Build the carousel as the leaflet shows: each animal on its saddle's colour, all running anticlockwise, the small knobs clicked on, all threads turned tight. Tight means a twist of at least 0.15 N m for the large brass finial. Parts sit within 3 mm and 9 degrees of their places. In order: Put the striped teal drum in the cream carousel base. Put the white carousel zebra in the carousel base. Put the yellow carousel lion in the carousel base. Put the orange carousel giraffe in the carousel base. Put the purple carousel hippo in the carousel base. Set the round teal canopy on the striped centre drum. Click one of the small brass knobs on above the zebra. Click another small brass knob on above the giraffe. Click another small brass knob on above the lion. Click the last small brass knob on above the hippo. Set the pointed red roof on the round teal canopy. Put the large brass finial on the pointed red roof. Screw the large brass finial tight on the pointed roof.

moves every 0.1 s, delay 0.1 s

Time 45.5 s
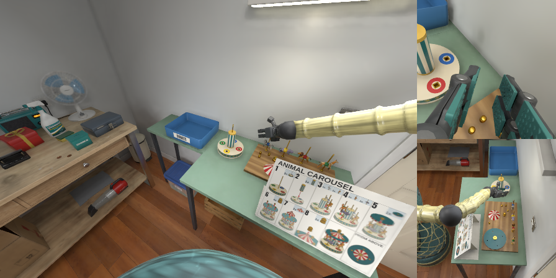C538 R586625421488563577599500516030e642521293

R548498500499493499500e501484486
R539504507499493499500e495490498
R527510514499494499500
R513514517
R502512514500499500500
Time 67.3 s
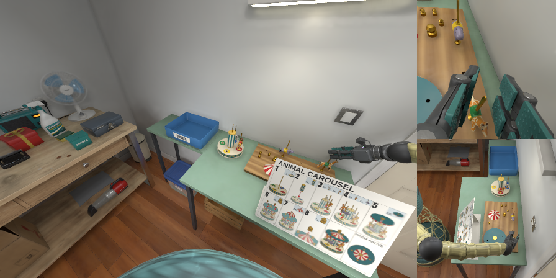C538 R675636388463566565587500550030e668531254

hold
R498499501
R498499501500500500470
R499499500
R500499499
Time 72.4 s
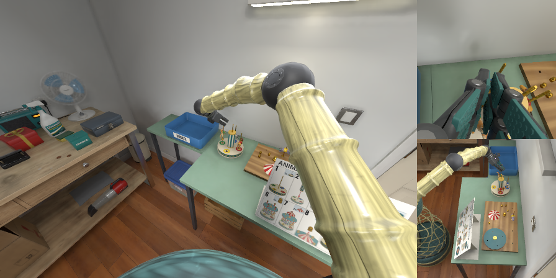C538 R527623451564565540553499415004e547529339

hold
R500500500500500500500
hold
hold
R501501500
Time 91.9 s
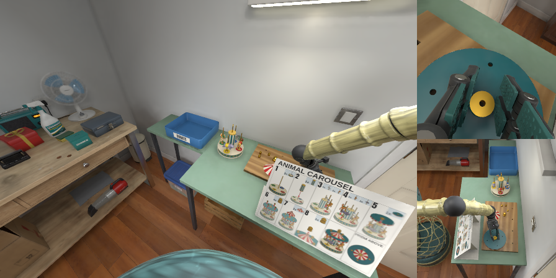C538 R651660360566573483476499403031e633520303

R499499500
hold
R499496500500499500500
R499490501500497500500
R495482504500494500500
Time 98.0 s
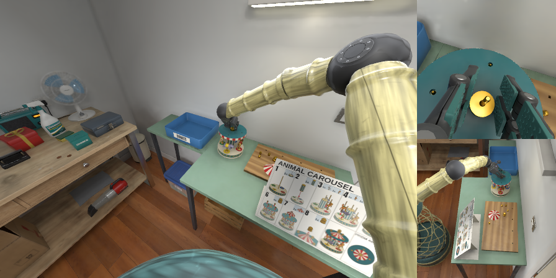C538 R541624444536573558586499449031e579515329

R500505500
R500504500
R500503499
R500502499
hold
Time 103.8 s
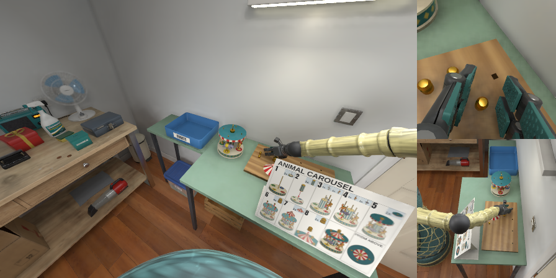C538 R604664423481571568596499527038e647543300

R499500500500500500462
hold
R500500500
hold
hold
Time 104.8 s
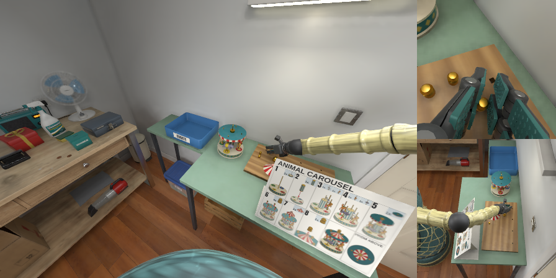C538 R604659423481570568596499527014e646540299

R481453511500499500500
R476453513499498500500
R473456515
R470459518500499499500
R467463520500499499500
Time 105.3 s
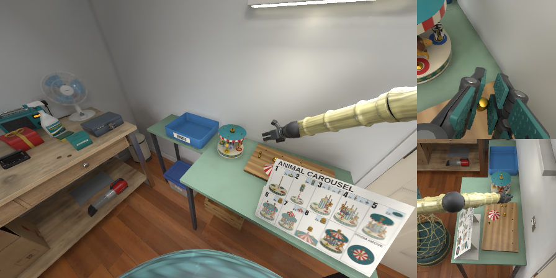C538 R593635430479571568595500530014e629516304

R465467521500499500500
R462471523500499500500
R459476524500498500500
R457481525
R456485525500498500500e452496516
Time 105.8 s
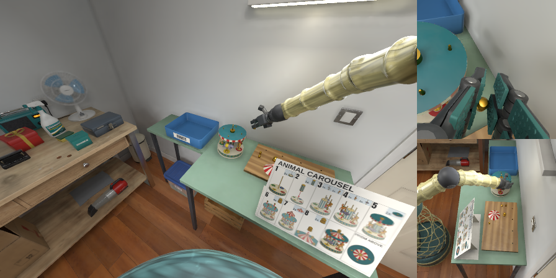C538 R573619443477571567595500533014e600501312

R455488526e453500516
R457491525501498500500e453503516
R461501522e463509516
R470511517e480515516
R484518510500499500500
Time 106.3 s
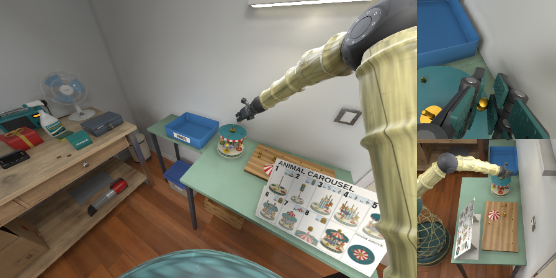C538 R551616456476571566594499535014e574501321

R495518504
R499512500
hold
hold
hold
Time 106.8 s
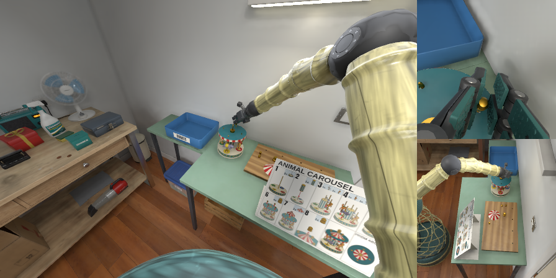C538 R548622458475571566593499536014e573507326

R502500500
R502502499
R502504499
R501505499
R501506500
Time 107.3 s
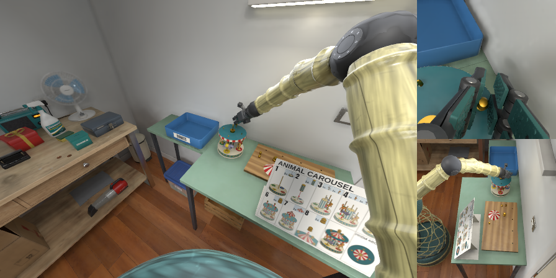C538 R549623458475571566593499536014e575508326

R500506500
R499505500
R499504499
R499504499
R500504500
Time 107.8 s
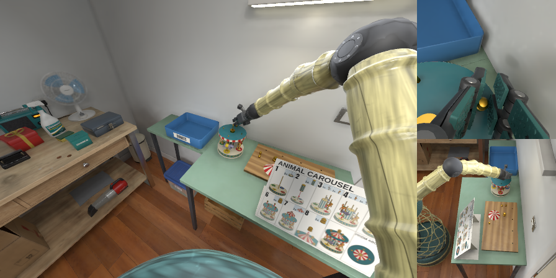C538 R549626457475571566593499536014e577510327

R500504500
R500505500
R500506500
R501507500
R501508500
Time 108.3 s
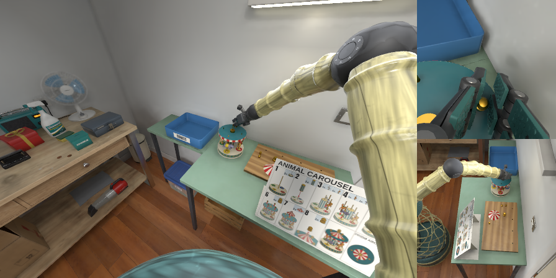C538 R549627458475570566593499536014e578511327

R500509500
R500511500
R500501501500500500500
hold
hold
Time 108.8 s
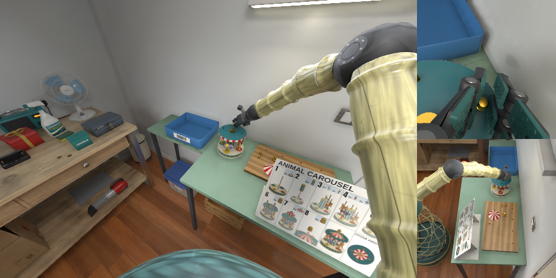C538 R549627458475570567593499536014e579511327

hold
hold
hold
R500500500500500500518
hold
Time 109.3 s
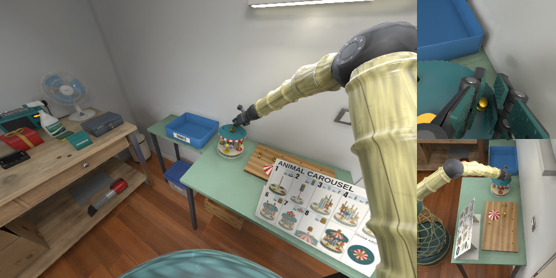C538 R549627458475570567593499536014e578511327

hold
R500500500
hold
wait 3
R502494493
R506487486500501500506
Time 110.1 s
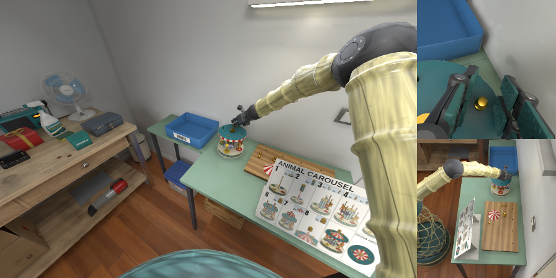C538 R549627458475570567593499536032e578511327

R513480476500503500500
R520478468500505500500
R528486464500507500500
R534495463499509500500
R539502464499509500500
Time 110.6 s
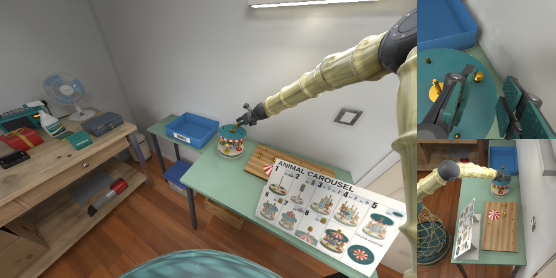C538 R558619444480570569596499529038e591500316

R539506464500509500500
R538513465500509500500
R536521468499509500500e547516481
R531530473499507500500e542524487
R526538476499506500500e542533492
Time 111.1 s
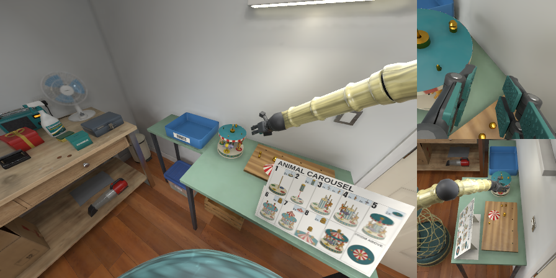C538 R577624425492570571599499513038e618504302

R523544481500506500500e539540497
R521546487500505500500e533544501
R517548495500504500500e523545507
R512544504500504500500e514541511
R505533509500503500500
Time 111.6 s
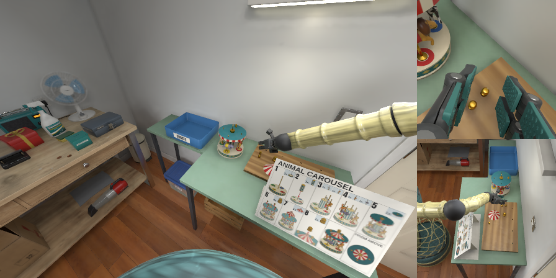C538 R590649417499570571600499502038e638529303

R502520510500502500500
R500508506
R500502502
R499500500
hold
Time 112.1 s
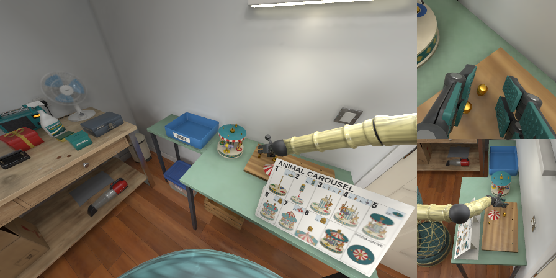C538 R591657420501571571600499500038e638534305

R499501501
R499505505
R499509509
R499513513
R500513515
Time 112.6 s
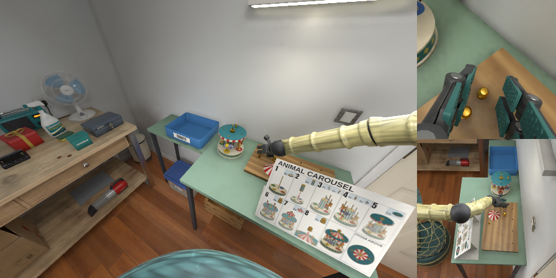C538 R591660423501571571600499500038e637536307

R500511511
R499506507
R499502503
hold
hold
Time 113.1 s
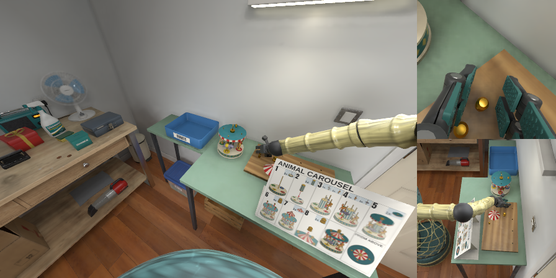C538 R591664427501571571600499500038e635541311

R500500500500500500462
hold
hold
hold
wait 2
R499490500
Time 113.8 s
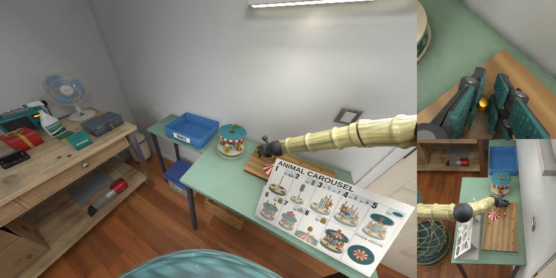C538 R591665427501571571600499500015e635541311

R497479501
R492465502500499500500
R487455504e479457497
R483450507500499500500e470450498
R479450508e465451499
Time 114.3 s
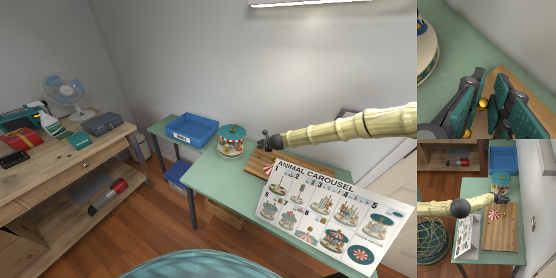C538 R588651428500570571600500501015e631529310

R476451509499499499500e461452499
R474452509499498499500e456453499
R471455510e451456499
R468455512500499500500e445458499
R465459513500498500500e438461500
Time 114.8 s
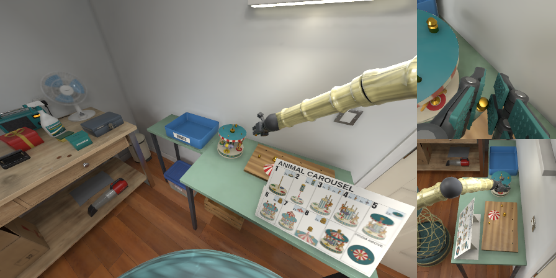C538 R575625433498571571600499503015e610504309

R464462513
R463470513500499500500
R462477513500498500500e430480503
R460485515e437490505
R456491517500498499500e464502509
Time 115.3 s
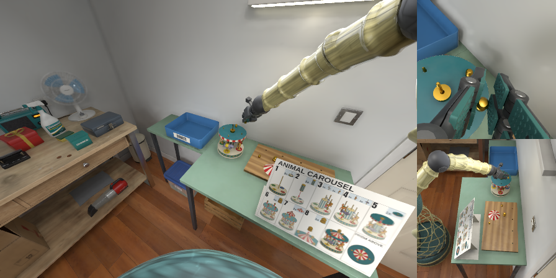C538 R557607441496571571600500506015e574488310

R453500517500498500500e487512513
R456510518500498501500e484517517
R458522516e477521521
R463531513500498500500e489527523
R474533510e504529522
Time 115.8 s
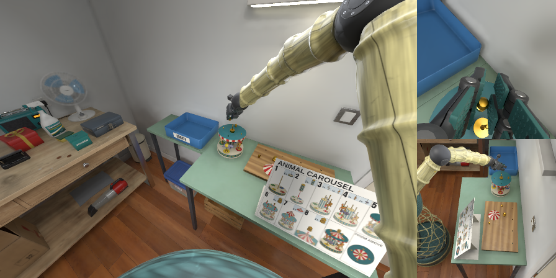C538 R533610450494571570600499510015e561494318

R490528506501499500500e511524517
R499518502e510515510
Re507507504
R499501499
hold
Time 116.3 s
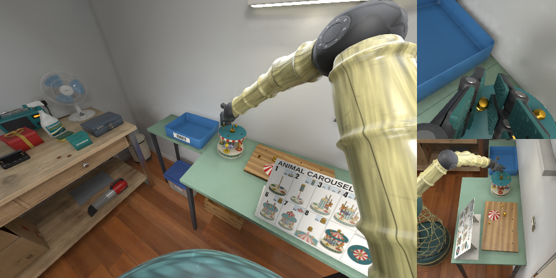C538 R526622453493570571599499511015e564504325

hold
hold
hold
hold
R501500499
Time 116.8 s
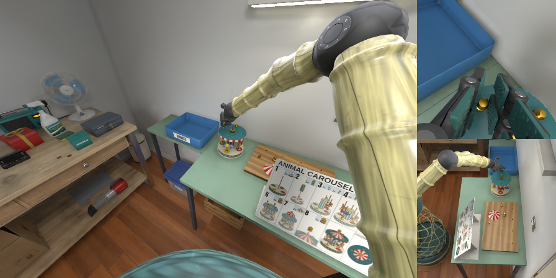C538 R526622452493570571599499511015e564505325

hold
hold
hold
R499500500
R499502500
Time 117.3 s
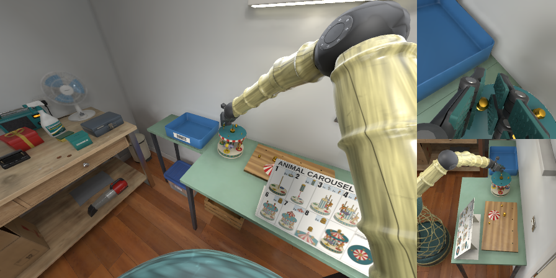C538 R526622452493570571599499511015e564504325

R500504500
R500505501500500501500
R500505501
R500505500
R500505499
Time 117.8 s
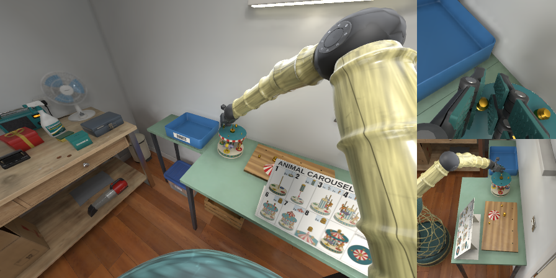C538 R526625452492570570599500511015e566507327

R500505499
R500505500
R500505500
R500504500
R500504500
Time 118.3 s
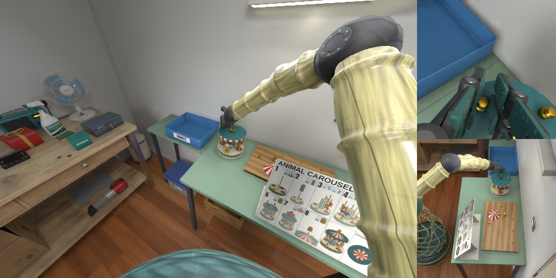C538 R526627452492570571599500511015e568509328

R500505500
R500507500
R500508500
R500509500
R500509501
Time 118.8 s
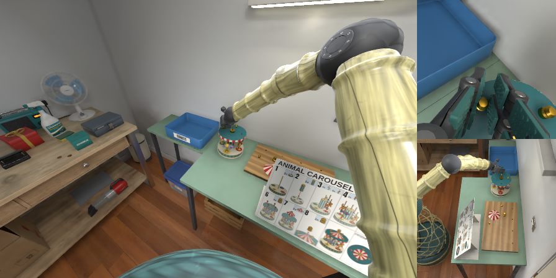C538 R526627453492570571599500511015e569510328

R500511500
R500501500
R500501501
hold
hold
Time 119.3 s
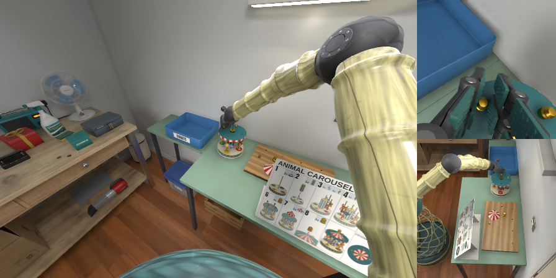C538 R526627452492571570599500511015e568509328

hold
hold
R500501500500500500517
hold
hold
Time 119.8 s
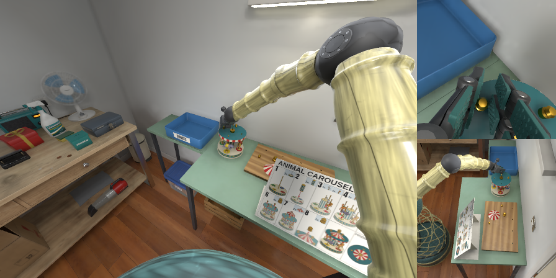C538 R526628452492570571599500511027e569509328

hold
hold
hold
hold
R500493493
R501485484500500500506
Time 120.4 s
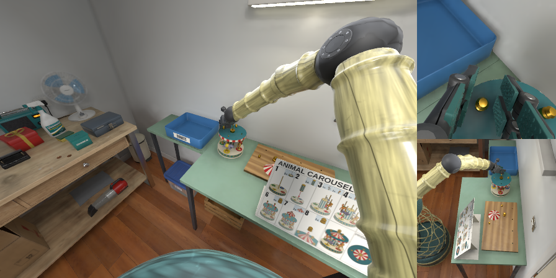C538 R526628452492570571599500511032e569509328

R503475475500499500500
R505469468
R506465465500499500500
R506463463500498500500
R508461462500498500500e508461462
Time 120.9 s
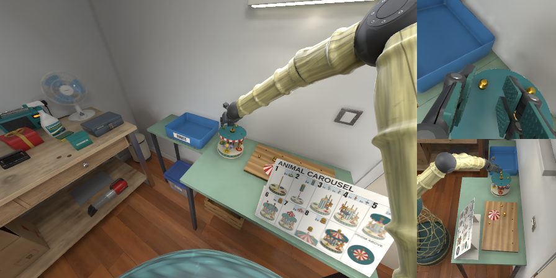C538 R528614439491570571599500512038e576496317

R510460462500497500500
R513461464499497500500
R517462466499497500500
R523463471500496500500
R530465475500495500500
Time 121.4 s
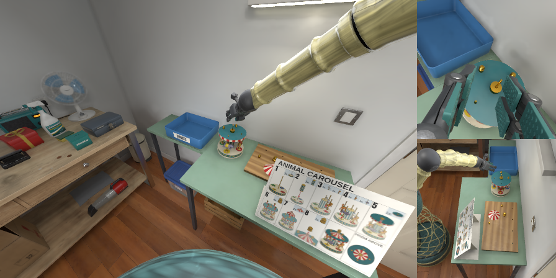C538 R534593419488570571598500517038e581476295

R539472481500493500500e458466461
R545478488500492500500e461475471
R550488492501492500500e493489483
R553503492500492499500e524501492
R552519494500493500500e550513500
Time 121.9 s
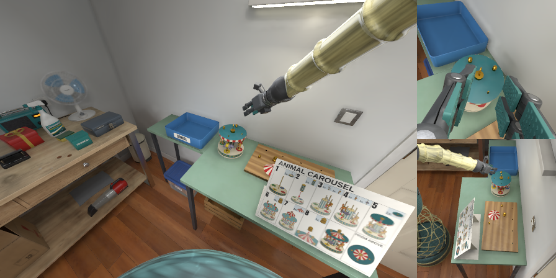C538 R556579410479569569595499530038e575463277

R545531495500494500500
R534539496500495500500
R528545496500496500500
R525549496501496500500
R524550497501497500500
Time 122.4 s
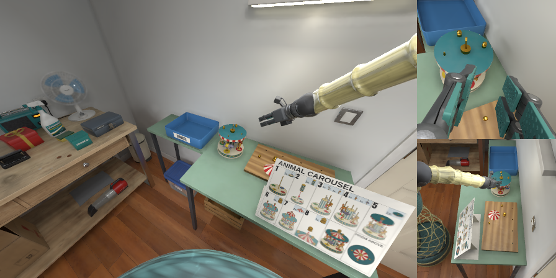C538 R577596407471569567592500540038e606476279

R522551497500497500500
R518551498500497500500
R514551500500497500500
R514553500
R512553503501498501500
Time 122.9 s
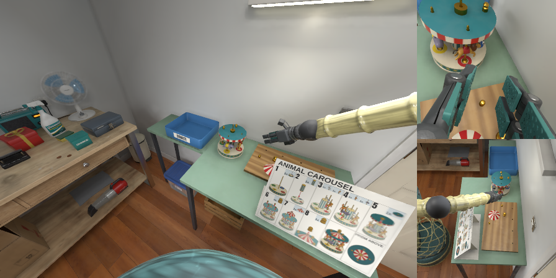C538 R588624405467569565589499546038e638505283

R510553504501497501500
R505551508
R500546512500498500500
R497534513500498500500
R494522511
